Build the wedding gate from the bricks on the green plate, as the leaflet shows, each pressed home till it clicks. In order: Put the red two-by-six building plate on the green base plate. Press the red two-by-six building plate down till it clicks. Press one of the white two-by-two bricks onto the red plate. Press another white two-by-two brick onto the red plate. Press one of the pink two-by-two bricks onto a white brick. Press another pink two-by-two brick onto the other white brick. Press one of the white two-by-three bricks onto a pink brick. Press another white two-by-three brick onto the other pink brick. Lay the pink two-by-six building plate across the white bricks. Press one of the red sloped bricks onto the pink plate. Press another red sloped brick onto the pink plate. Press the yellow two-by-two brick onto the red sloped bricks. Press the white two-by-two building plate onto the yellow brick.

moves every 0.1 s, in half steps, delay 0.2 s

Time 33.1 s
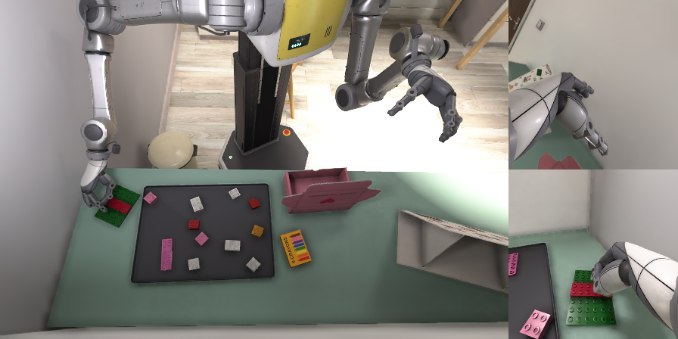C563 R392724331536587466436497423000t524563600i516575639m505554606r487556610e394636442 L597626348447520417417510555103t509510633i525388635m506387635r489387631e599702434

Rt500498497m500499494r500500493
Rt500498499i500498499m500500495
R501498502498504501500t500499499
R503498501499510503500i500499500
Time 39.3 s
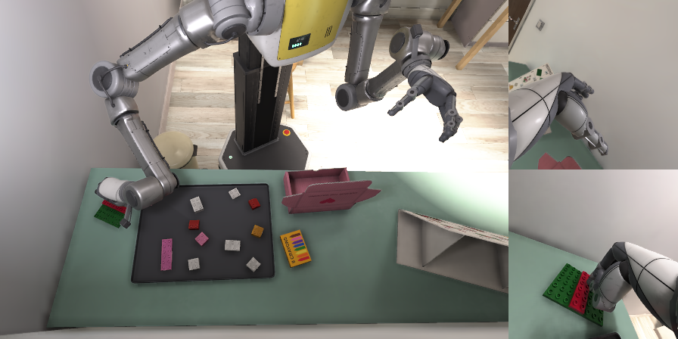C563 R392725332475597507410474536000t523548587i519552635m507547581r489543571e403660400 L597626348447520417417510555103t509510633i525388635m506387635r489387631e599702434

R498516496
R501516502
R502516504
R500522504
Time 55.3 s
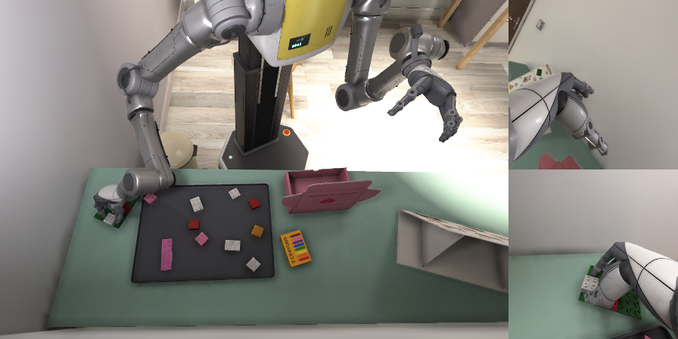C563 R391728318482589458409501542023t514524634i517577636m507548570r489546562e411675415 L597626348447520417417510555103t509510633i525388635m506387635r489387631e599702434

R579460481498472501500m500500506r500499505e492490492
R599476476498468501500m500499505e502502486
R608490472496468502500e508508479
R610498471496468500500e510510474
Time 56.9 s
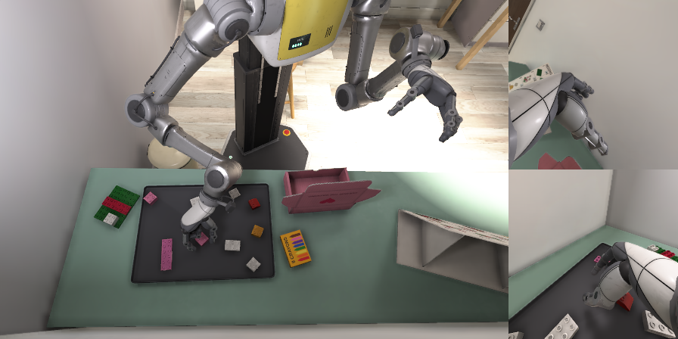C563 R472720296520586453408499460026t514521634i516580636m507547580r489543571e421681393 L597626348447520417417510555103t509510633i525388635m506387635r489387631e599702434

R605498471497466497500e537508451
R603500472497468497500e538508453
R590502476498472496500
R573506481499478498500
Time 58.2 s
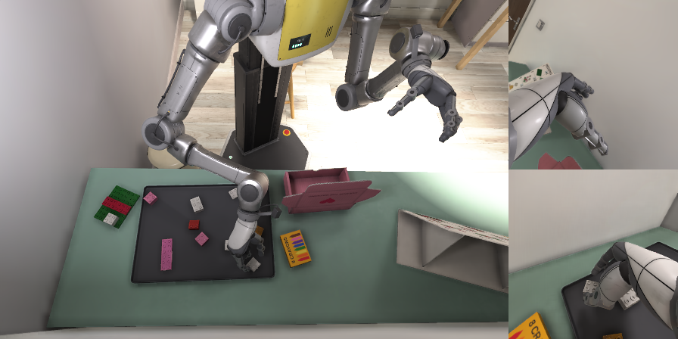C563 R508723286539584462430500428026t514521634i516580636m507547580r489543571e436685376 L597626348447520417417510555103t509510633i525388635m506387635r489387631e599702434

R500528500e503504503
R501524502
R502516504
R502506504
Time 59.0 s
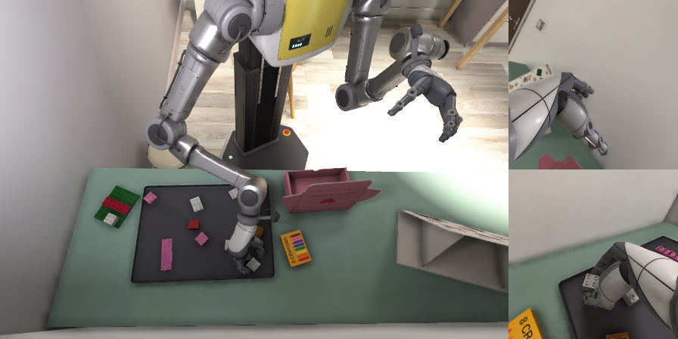C563 R508730285539584462430500428026t514521634i516580636m507547580r489543571e437687377 L597626348447520417417510555103t509510633i525388635m506387635r489387631e599702434

Rt501504501i500495500
Rt501504500i500495500
Rt501506500i500494500
Rt501505500i500494500
Ri500494500
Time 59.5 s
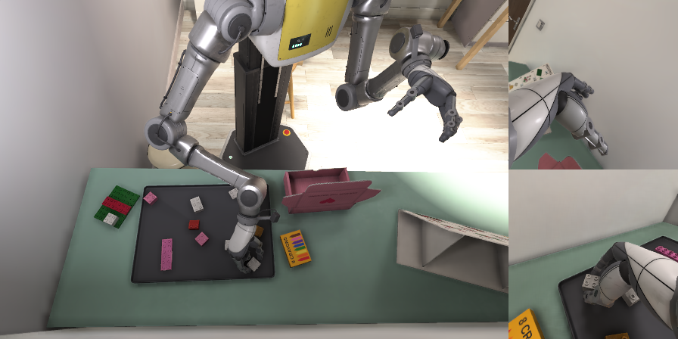C563 R508730285539584462430500428020t514525634i516576636m507547580r489543571e437687377 L597626348447520417417510555103t509510633i525388635m506387635r489387631e599702434

Rt500501500i500499500
Rt501513497i502487497m500500499r500500499
Rt503526492i504475491m500500497r500500497
Rt504535486i506466485m500500496
Rt504534486r500500497
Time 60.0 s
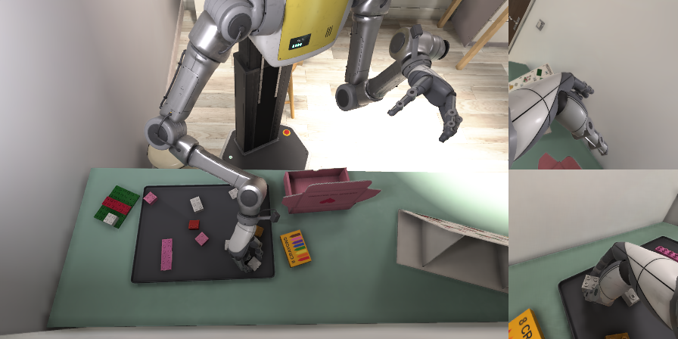C563 R508730285539584462430500428015t515528634i516572636m507547580r489543571e437687377 L597626348447520417417510555103t509510633i525388635m506387635r489387631e599702434

Rt504535486i506466485m500500497r500500497
Rt504535486m500500497r500500497
Rt503534486m500500497r500501497
Rt503534486m500500497r500501497
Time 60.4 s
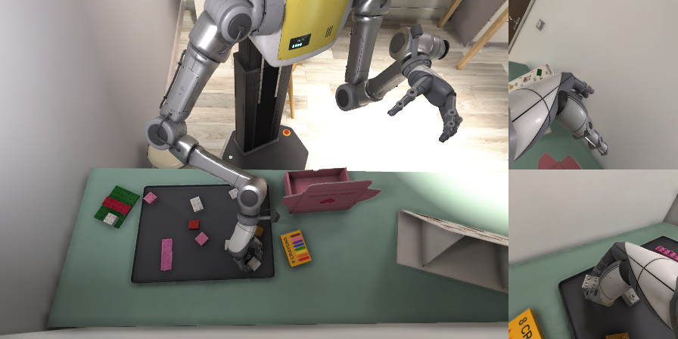C563 R508730285539584462430500428013t515530634i516571635m507547576r489543567e437687377 L597626348447520417417510555103t509510633i525388635m506387635r489387631e599702434

R501496502t504534486m500500497r500501497
R498484505t504534487m500500497r500501497
R492470508499504498500t504534487m500500497
R473456518500512500500t504534487m500501497r500501498
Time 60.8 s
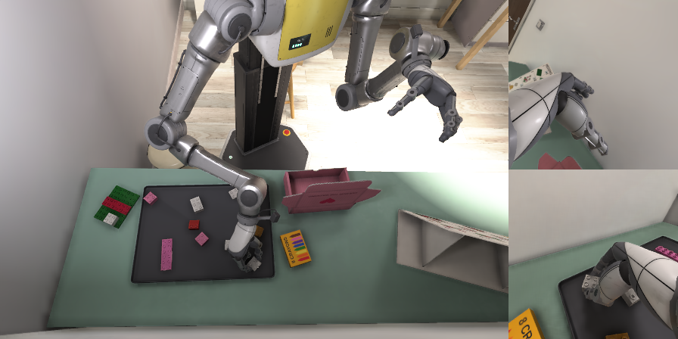C563 R508730285539584462430500428013t515530634i517571635m507547572r489544563e437687377 L597626348447520417417510555103t509510633i525388635m506387635r489387631e599702434

R452450530500522500500t504534486r500502499e477492517
R427456543498528501500t504534486m500501499e466490532
R411468550498532501500t504534486e461492546
R400478555501534502500t503534487e461496556
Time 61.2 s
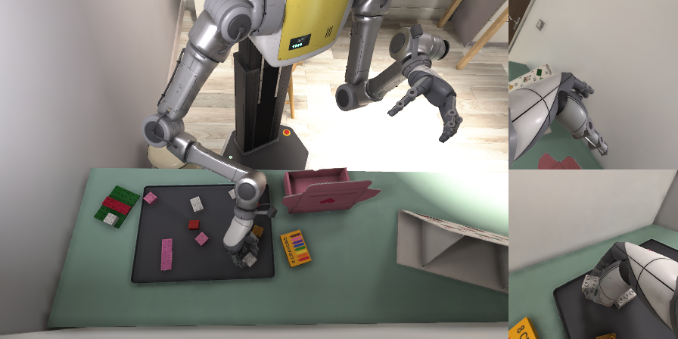C563 R503722288536584459425500434013t515530634i517571635m507548568r489546560e434686379 L597626348447520418417510555103t509510633i525388635m506387635r489387631e599702434

R398484556501534502500t503534487e463494560
R399488558501534502500t503534487e464492562
R399490558500536500500t503534487e467490563
R399492558500536500500t503534487e468490562
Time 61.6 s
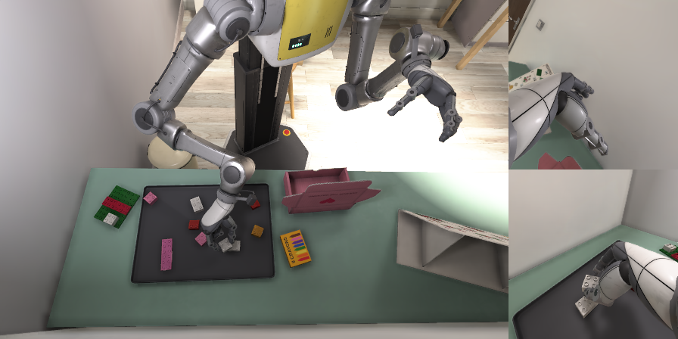C563 R483717298526584452412500452014t515530634i517571635m507548568r489547560e426684391 L597626349447520418417510555103t509510633i525388635m506387635r489387631e599702434

R398492556501534502500t503534487e471488563
R398492556499534503500t503534487e475488563
R398494556499534503500t503534487e477486562
R399498558501534502500t503534487e480486564
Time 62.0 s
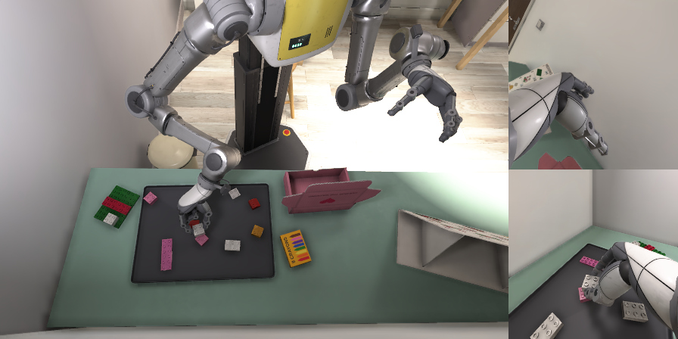C563 R462716309515584447403501474014t515530634i517571635m507548568r489547560e418681404 L597626349447520418417510555103t509510633i525388635m506387635r489387631e599702434

R399500558501536502500t503534487e484486562
R400502555501536502500t503534487e502502569
R400506555501536502500t503534487e515514574
R399512558501534502500t503534487e515508568
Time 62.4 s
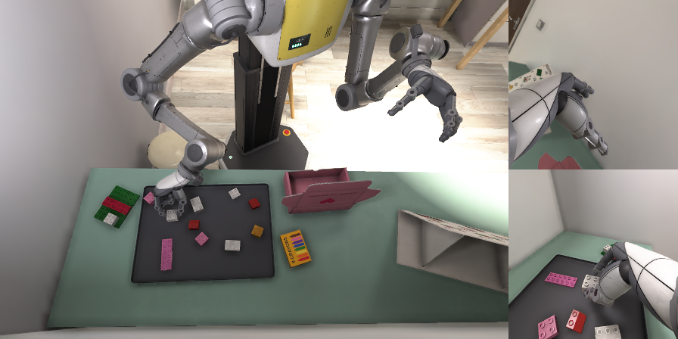C563 R441715320502584445400500498014t515530634i517571635m507548568r489547560e414678418 L597626348447520418417510555103t509510633i525388635m506387635r489387631e599702434

R398516556499534503500t503534487e519512564
R402520554499534503500t503534487e530520557
R407526552501532502500t503534487e525516546
R421530544501528502500t503534487e514506531
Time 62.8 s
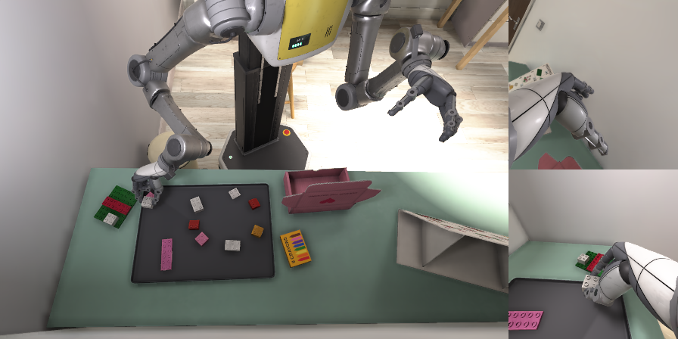C563 R420717331489584447402500521014t515530634i517571635m507548568r489547560e416679432 L597626349447520418417510555103t509510633i525388635m506387635r489387631e599702434

R438532534501522502500t503534487e509502520
R462530523500514500500t503534487e509504511
R482522514500508500500t503534487e507506506
R494512507t503534487
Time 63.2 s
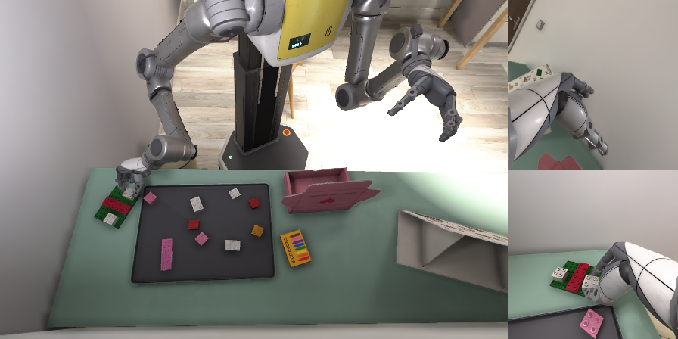C563 R403723339478584450408499539014t515530634i517571635m507548568r489547560e420681439 L597626348447520417417510555103t509510633i525388635m506387635r489387631e599702434

Rt503534487
Rt503534487
Rt503534487
R499498503t503534487
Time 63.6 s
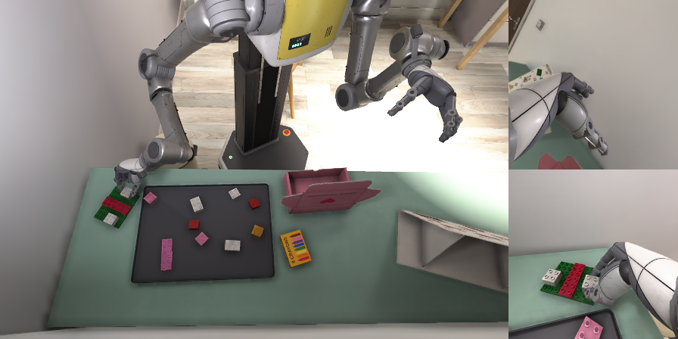C563 R400727341477584451409499542014t515530634i517571635m507548568r489547560e421682440 L597626348447520418417510555103t509510633i525388635m506387635r489387631e599702434

R498502501t503534487
R498506501497502499500t503534487
R500508500t503534487
R501508502t503534487e515514500
R501504502500500500500t503534487e515512500
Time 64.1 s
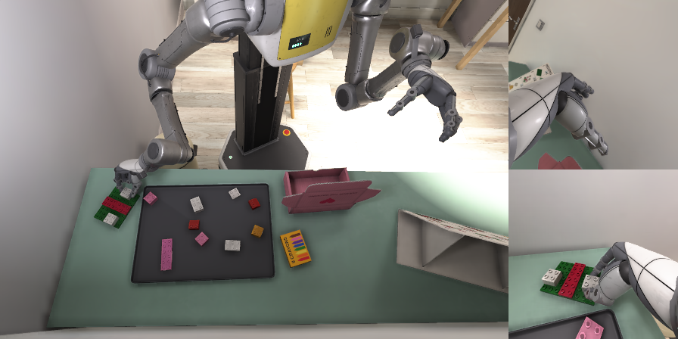C563 R400728341477584451410500543014t515530634i517571635m507548568r489547560e421682440 L597626348447520417417510555103t509510633i525388635m506387635r489387631e599702434

Rt503534487
Rt503534487
Rt503534487
R501500502t503534487
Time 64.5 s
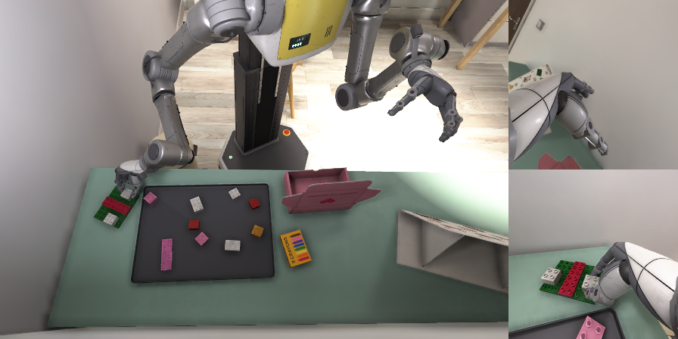C563 R400729341477584451410500543014t515530634i517571635m507548568r489547560e423684440 L597626348447520417417510555103t509510633i525388635m506387635r489387631e599702434

R501504502t503534487
R501510502t503534487
R502516504t503534487
R501520502t503534487
R501520502t503534487
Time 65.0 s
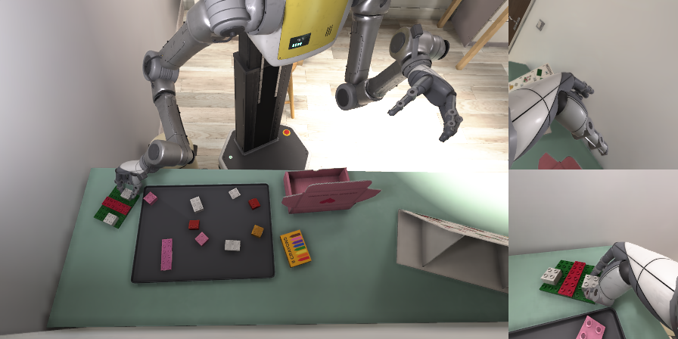C563 R400729341476584451410500543013t515530634i517571635m507548568r489547560e424684440 L597626349447520417417510555103t509510633i525388635m506387635r489387631e599702434

R501520502t504534486
Rt504534487
R499520503t504534487
Rt504534487
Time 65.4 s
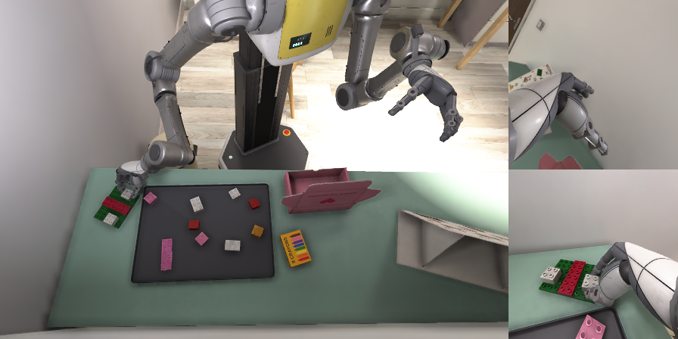C563 R400730341476583450410500543013t515530634i517571635m507548568r489547560e424685440 L598626349447520417417510555103t509510633i525388635m506387635r489387631e599702434

Rt504534487
R499518503t503526491i504473490
R499510503t501509498i501490498
R501500502t500499500i499500500
R500498500i499501500
R501496502
Rt500500499i500501500
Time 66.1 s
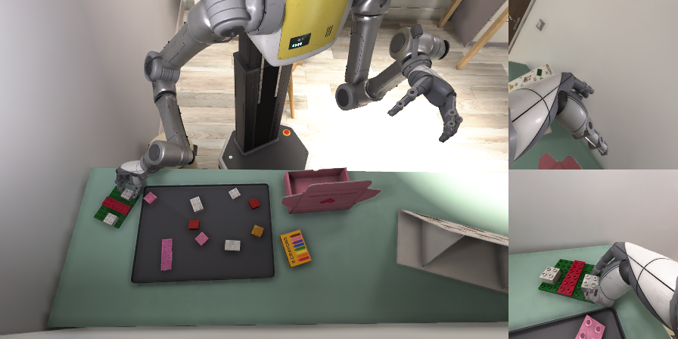C563 R400730341476584451410500543016t515528634i517572636m507548568r489547560e424685441 L597626348447520418417510555103t509510633i525388635m506387635r489387631e599702434

R501492502t500498500i500502500
R503482501500498500500t499494500i500506500m500499504r500499503e488492499
R506470499500494500500t499491500i500509499m500499506r500497506e485486500
R516458493500486500500t499494500i499506499m499500506r500497507e479480503
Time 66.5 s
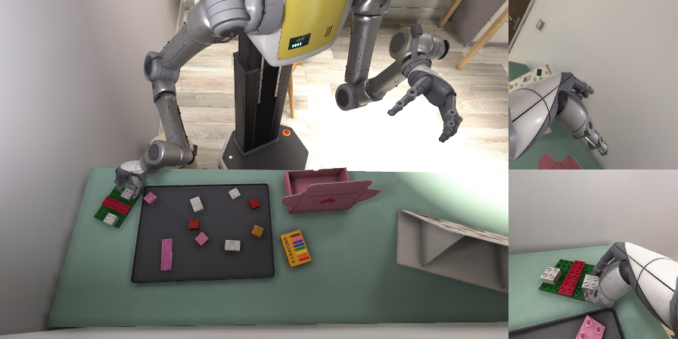C563 R400729341477584451410500543019t515527634i517575636m507548568r489547560e424685441 L597626348447520417417510555103t509510633i525388635m506387635r489387631e599702434

R530450484500476500500i499503500m499500507r500498507e477476503
R549460476500466500500m499500506e476476500
R561476469500462500500r500500503e479480496
R565492465500460500500m500500502e482484493
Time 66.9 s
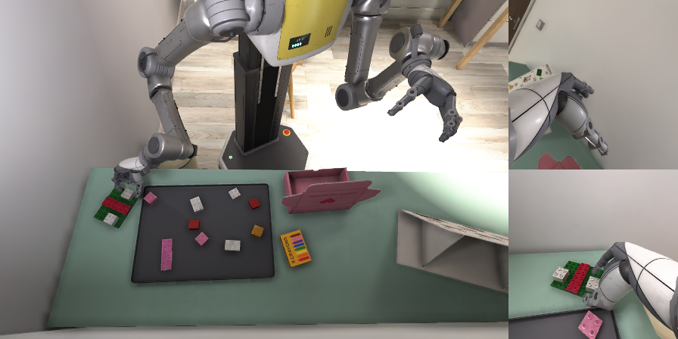C563 R405721338483584449405500532029t514520634i516582635m507547577r489543569e420681441 L597626348447520417417510555103t509510633i525388635m506387635r489387631e599702434

R569500463498460501500r500500501e484488488
R571504462497458499500m500500501e485488485
R574504461499458498500e486492478
R577502457499458498500e487492471
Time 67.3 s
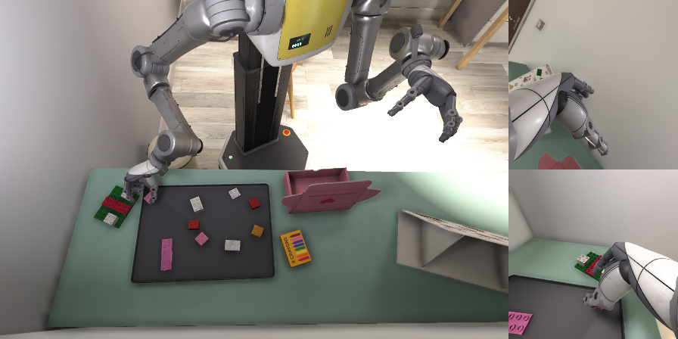C563 R419720330497584446400499505029t514520634i516582636m506547579r489544571e416678439 L597626348447520418417510555103t509510633i525388635m506387635r489387631e599702434

R579502456500460500500e488494464
R581498456500458500500e488492457
R583496455499458498500e486492454
R581494456499458498500e485490452
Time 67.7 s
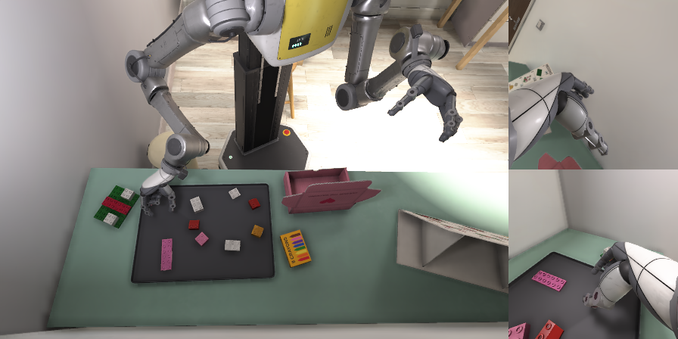C563 R435721321512584448403499476029t514520634i516582636m506547580r489543571e414677433 L597626348447520417417510555103t509510633i525388635m506387635r489387631e599702434

R578492454499460498500e486488447
R575492456499460498500e487488447
R572496460499460498500e490488448
R562500466499466498500e492490453
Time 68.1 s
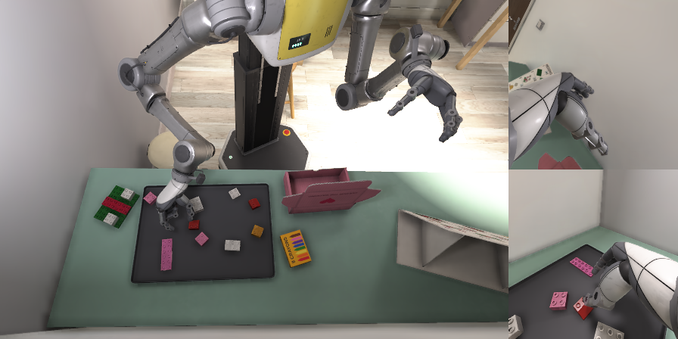C563 R452720312527584453414500449029t514520634i516582636m506547580r489543571e412675423 L597626348447520417417510555103t509510633i525388635m506387635r489387631e599702434

R549504472499472498500e496492460
R533508481500480500500e499498474
R519510489500488500500e502502486
R508508499e502502495
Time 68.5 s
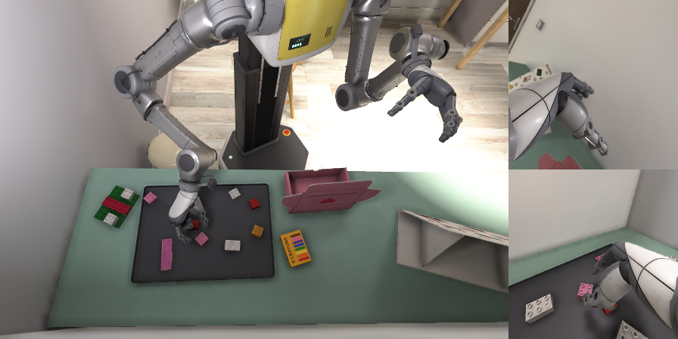C563 R464721305537584461427500431029t514520634i516582636m506547580r489543571e410673413 L597626348447520417417510555103t509510633i525388635m506387635r489387631e599702434

Re501500497
hold
R501498502
hold
